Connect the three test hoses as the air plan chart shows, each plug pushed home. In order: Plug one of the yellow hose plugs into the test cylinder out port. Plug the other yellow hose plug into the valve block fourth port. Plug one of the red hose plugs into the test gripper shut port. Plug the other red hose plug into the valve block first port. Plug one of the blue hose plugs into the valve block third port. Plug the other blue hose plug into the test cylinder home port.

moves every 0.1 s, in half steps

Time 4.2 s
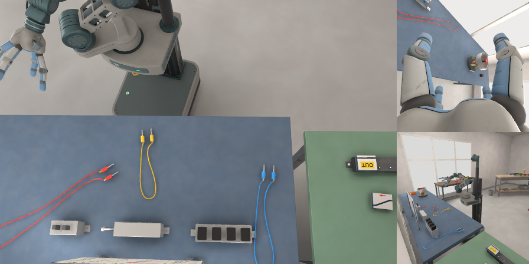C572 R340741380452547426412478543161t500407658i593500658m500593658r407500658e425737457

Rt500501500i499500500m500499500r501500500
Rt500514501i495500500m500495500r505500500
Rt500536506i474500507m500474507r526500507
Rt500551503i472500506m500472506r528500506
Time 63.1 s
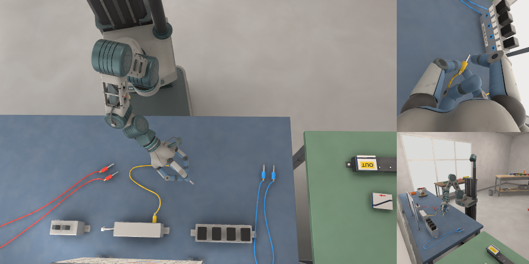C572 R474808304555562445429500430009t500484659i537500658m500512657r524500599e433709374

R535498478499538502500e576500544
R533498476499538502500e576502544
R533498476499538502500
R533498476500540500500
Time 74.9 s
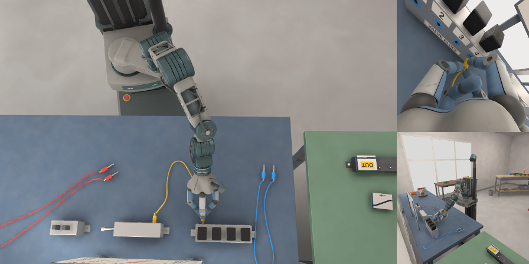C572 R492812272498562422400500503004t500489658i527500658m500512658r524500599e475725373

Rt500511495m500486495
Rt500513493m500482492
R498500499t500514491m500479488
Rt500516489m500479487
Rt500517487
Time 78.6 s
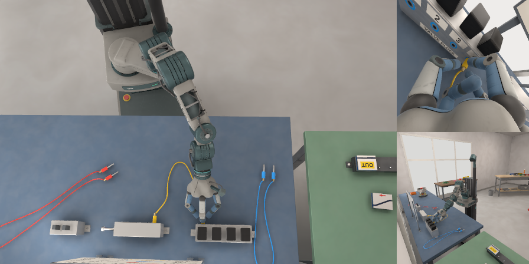C572 R492812268498562422400500503021t500480657i527500658m500520658r524500599e474726371

R491464535501504498500
R468456551504510498500
R441464554507518497500
R419478549511526495500
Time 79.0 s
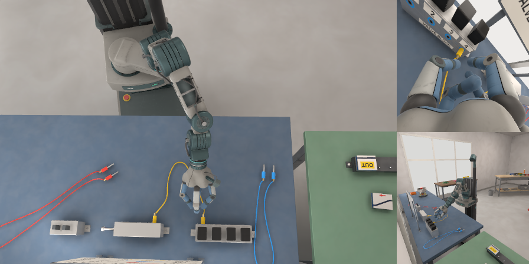C572 R485804278493564423400501510021t500480657i527500658m500520658r524500599e471719380

R405492544512532493500
R398500540513534495500
R396500538513534495500
R395500540513534495500
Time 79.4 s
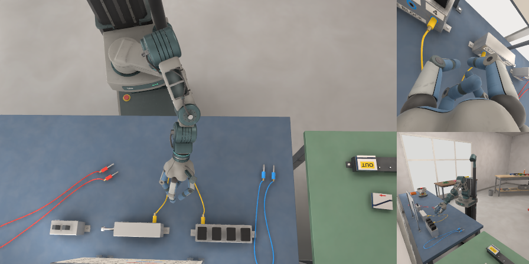C572 R467804286481570431405504530021t500480657i527500658m500520658r524500599e465714385

R395500540512534493500
R398500540512534493500
R399498538513534495500
R399500538513532495500e474494506
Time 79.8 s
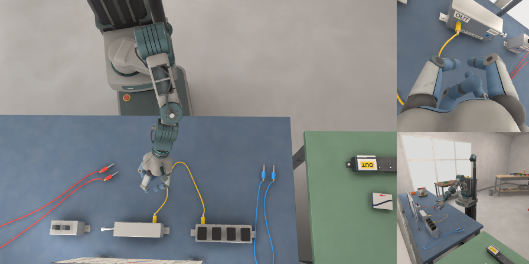C572 R442804296468577445417505555021t500480657i527500658m500520658r524500599e458711388

R398500540512532493500
R398498540512532493500
R398498537513534495500
R399500535513532495500
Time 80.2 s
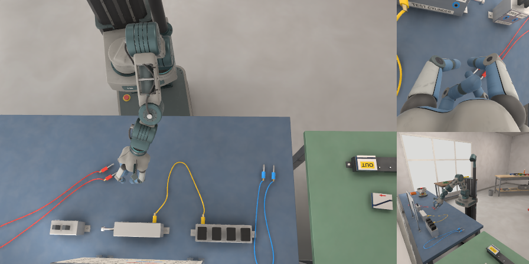C572 R423804304462583459430503571021t500480657i527500658m500520658r524500599e452709388

R406504535511530495500
R428516521508522496500
R455526506504512498500
R478520500
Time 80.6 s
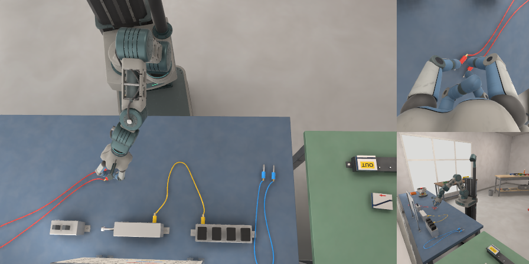C572 R404807309458587472445500584021t500480657i527500658m500520658r524500599e446710383

hold
R500500500
hold
hold
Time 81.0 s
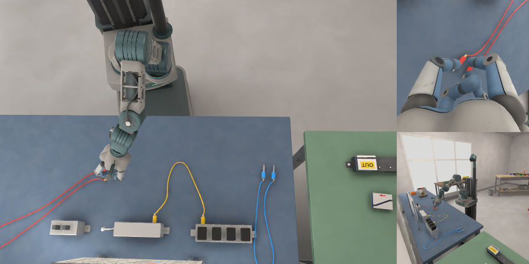C572 R403808309458587472445500584021t500480657i527500658m500520658r524500599e446710383

hold
R488516492497502505500
R476530481495504511500
R473536479494504513500
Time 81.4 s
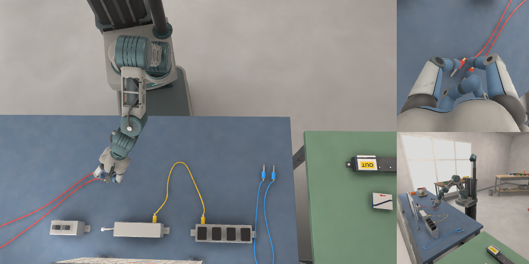C572 R400812307453584471447499585021t500480657i527500658m500520658r524500599e445712379

R478534483493504510500
R487528491496502507500
R493522496498500503500
R497520501
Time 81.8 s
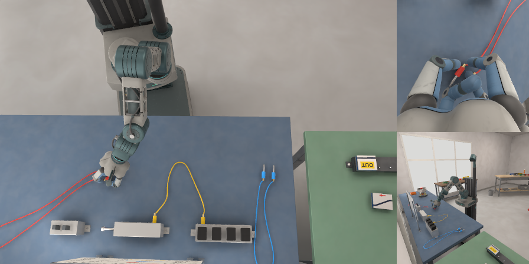C572 R398817305450581470448499585021t500480657i527500658m500520658r524500599e445715373

R497518501
R498512499
hold
Rt500499501
Rt500498501
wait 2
Rt500507501i505500499m500494500
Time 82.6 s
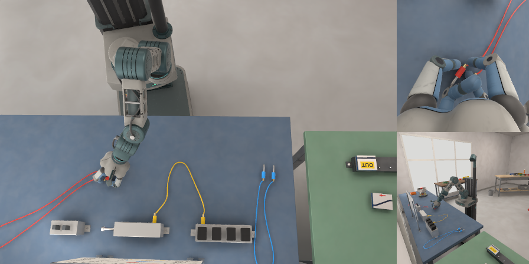C572 R397819305450581469448500585020t500481657i527500658m500520657r524500599e445716372

hold
Rt500507501i506500500
Rt500507500i507500500
Rt500509499
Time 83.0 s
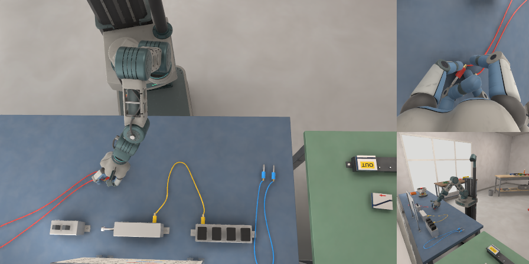C572 R398818304450580468448501585009t500488659i534500657m500516658r524500599e445716372

Rt500509497m500497499
Rt500507496m500495499
Rt500499498
Rt500493499
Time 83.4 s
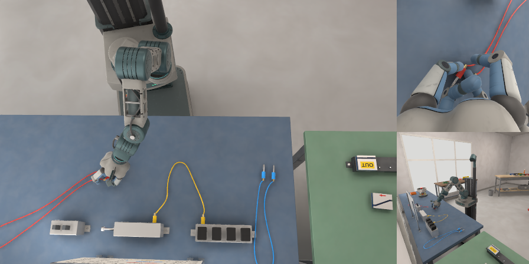C572 R397819305449581469448500585008t500488658i537500657m500515658r524500599e445716372

Rt500493499
Rt500495499m500497499
Rt500500499
Rt500505499
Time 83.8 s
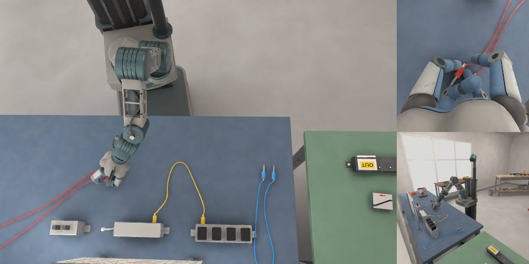C572 R397819305449581470448500586011t500484657i537500657m500513658r524500599e444716372

R504506498501502498500t500503501m500499500
R507506497499510497500t500503500
R509506497501520496500t500503500
R514506497503528492500
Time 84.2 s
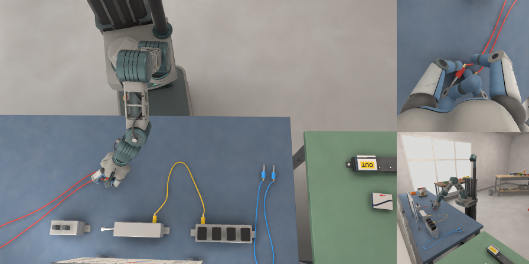C572 R398819305448581475457500590009t500486658i537500657m500514658r524500599e445717370

R514506497501532491500t500503500
R514506497501534491500t500503500
R517506497501534491500t500504499m500499499
R517506497503534492500t500505498
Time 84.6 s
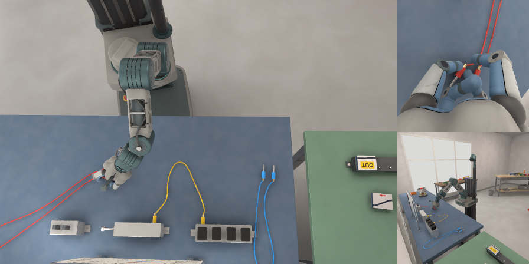C572 R400818304448584488480502598008t500488659i537500657m500515658r524500599e447720365

R514506497503534492500t500505497
R514504497501534491500t500503498
R514504497501536491500t500502498
R515504496501536491500m500499500
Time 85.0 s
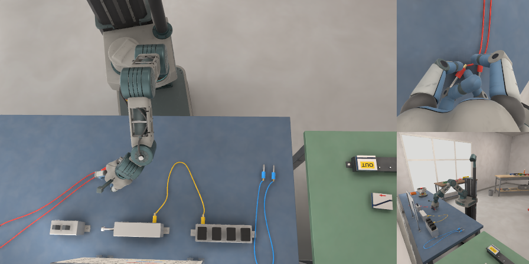C572 R403818304451587502506501600008t500488658i537500657m500515658r524500599e447723360

R512504496501532491500
R509504497502526494500
R508504498502520494500
Rt500503499
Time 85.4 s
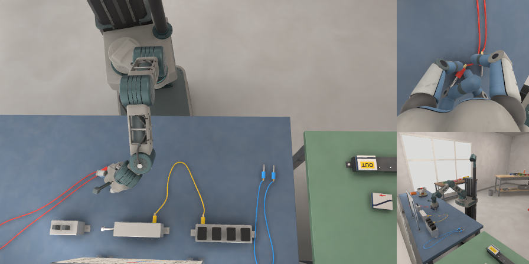C572 R404818304455589510522500597008t500488657i537500657m500515658r524500599e446726355

hold
Rt500504499
hold
Rt500503499
Rt500497500i502500501m500502500
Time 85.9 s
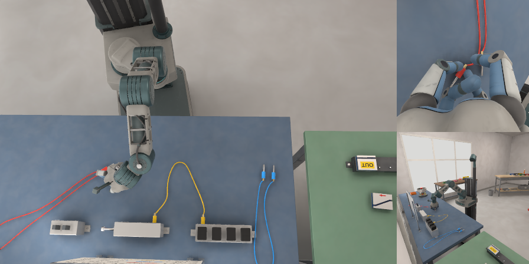C572 R404818304456589511523500597008t500488658i537500657m500515658r524500599e446727354

hold
Ri502500500
Rt500497500m500502500
hold
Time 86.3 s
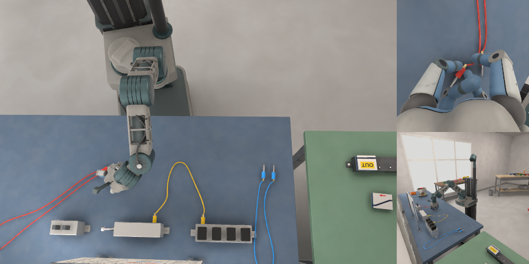C572 R405819304456589511523500597010t500486657i539500658m500516657r524500599e446727355

Rt500497500m500502500
Rm500503500
Rt500497500m500503501
Rm500505502
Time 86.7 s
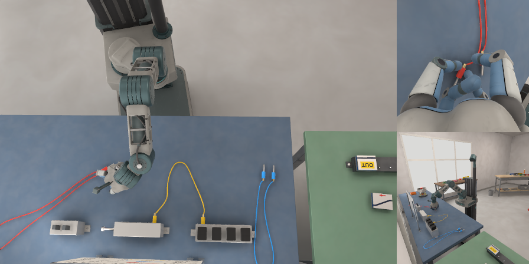C572 R405819304456589511523500597013t500485657i539500657m500517657r524500599e446727355

hold
Rt500494502m500503502
Rt500493503m500504502
Rt500493503m500505502
Rt500493503i498500501m500502500
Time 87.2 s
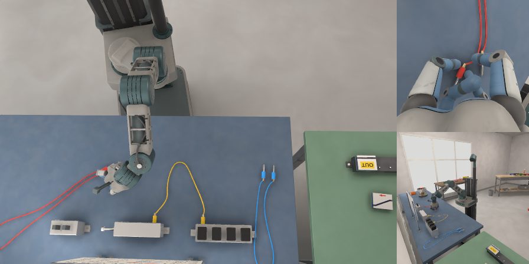C572 R405819304456589511523500597019t500480658i539500657m500518658r524500599e446726355

Rt500494502m500502500
Rt500495501m500502500
Rt500496501i498500501m500500499
Rt500497500
Rt500498500i498500500m500498499
Rt500499501i497500500m500499500
Rt500501501i497500500
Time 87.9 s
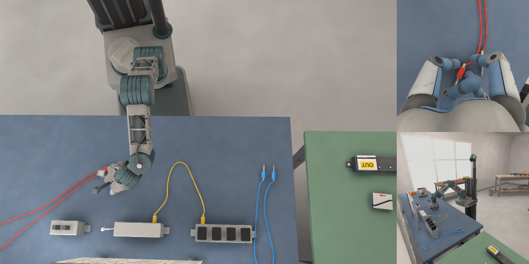C572 R405819304456589511523500597021t500479657i536500659m500519657r524500599e446726355

Rt500503501i497500500
Ri496500499
Ri496500499
Rt500499500i496500499
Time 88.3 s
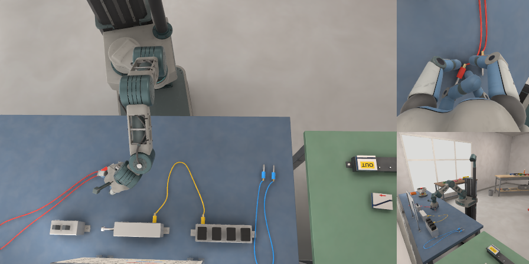C572 R405819304456589510523500597018t500482658i530500658m500519657r524500599e446726355

hold
R504494501t500497499i496500499
R516472498t500496500i497500500
R523446494500498500500t500498500i498500500
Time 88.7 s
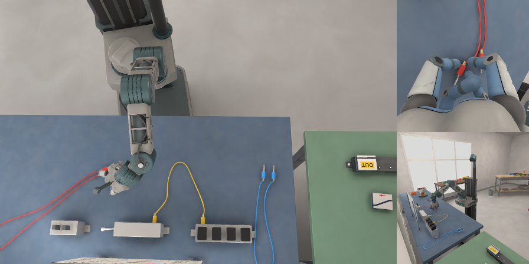C572 R406816303456589511523500597021t500479657i527500657m500519657r524500599e446726355

R531428494500494500500t500501500m500501500
R528432495501484503500
R516458498501472503500
R502484501501464503500
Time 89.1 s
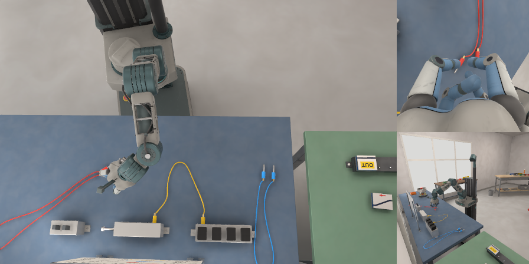C572 R411803302454589503508500600021t500480657i527500658m500520657r524500599e449721360

R493496503499462504500
R492502504498462503500
R492502504498462503500
R492502504498460503500
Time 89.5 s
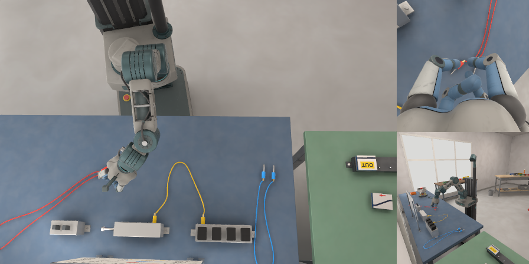C572 R409803303452587489480501598021t500480657i527500658m500520657r524500599e449716369

R493502503498460503500
R492500504498462503500
R491500503499462504500
R491502503499462504500
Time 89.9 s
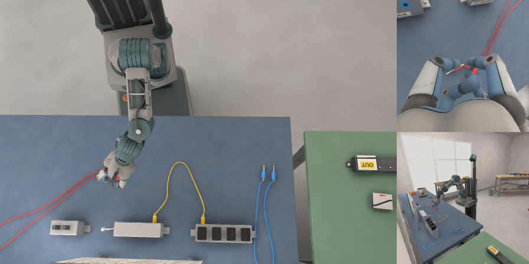C572 R408804303455586475453501588021t500480657i527500658m500520657r524500599e448711377

R491502503499460502500
R491500503499460502500
R489500505498462503500
R491502503498462503500
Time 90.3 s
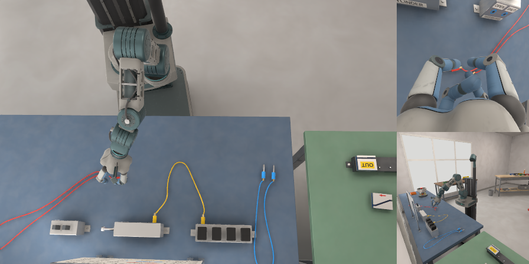C572 R406804303462584462429500571021t500480657i527500658m500520657r524500599e445708384

R491502503497462501500
R489502502497462501500
R488502504497460501500
R489502502497460501500
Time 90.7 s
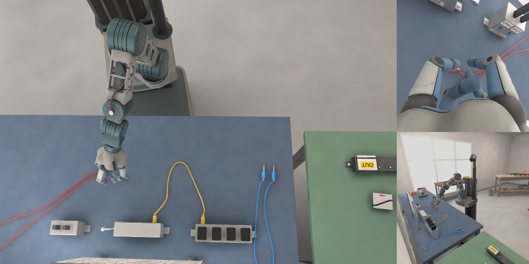C572 R404804304474583451412500547021t500480657i527500658m500520657r524500599e441706389

R488500504496462499500
R487500501496462499500
R487502501496460499500
R487504501497460501500e471504493
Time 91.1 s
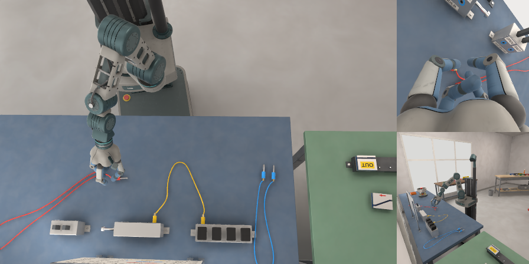C572 R402805304489581443402501520021t500480657i527500658m500520657r524500599e436705390

R489502502497460501500
R491500503496460499500
R486500500496462499500
R486504500496462499500
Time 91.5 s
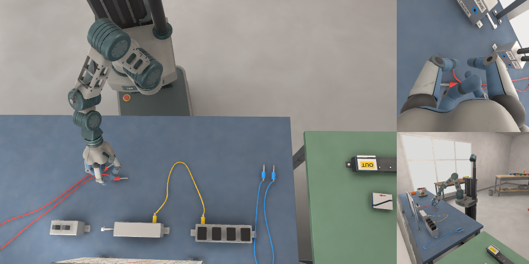C572 R400805304505580440400501492021t500480657i527500658m500520657r524500599e428706387

R490504500496460499500
R487502501496460499500
R486502500498460499500
R488502499498460499500
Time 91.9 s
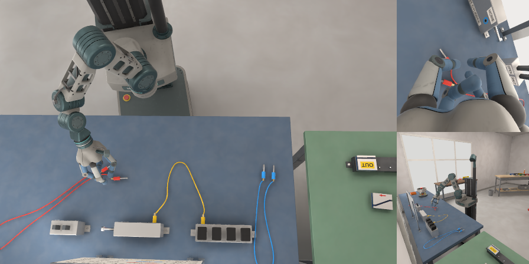C572 R398805304523578442407500463021t500480657i527500658m500520657r524500599e417708382

R488502499497460498500
R488502499497462498500
R489502498498462496500
R489502498498460496500
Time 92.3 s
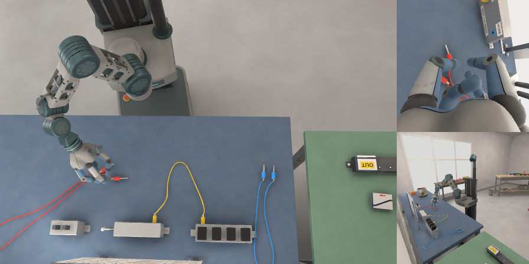C572 R397805304540577450421501438021t500480657i527500658m500520657r524500599e405711376

R489502498498460496500
R488502497498462496500
R489502498498462496500
R489502498498462496500e448538467
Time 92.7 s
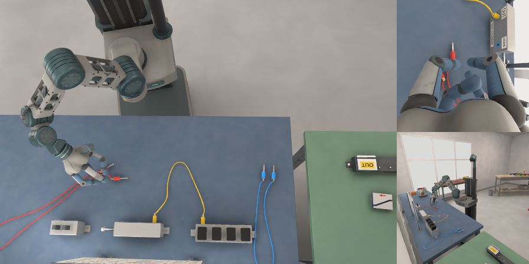C572 R394806304555575463442501418021t500480657i527500658m500520657r524500599e392716370

R489502498498462496500e447540464
R489504498498460496500e444536465
R488502497498460496500
R489502498498462496500
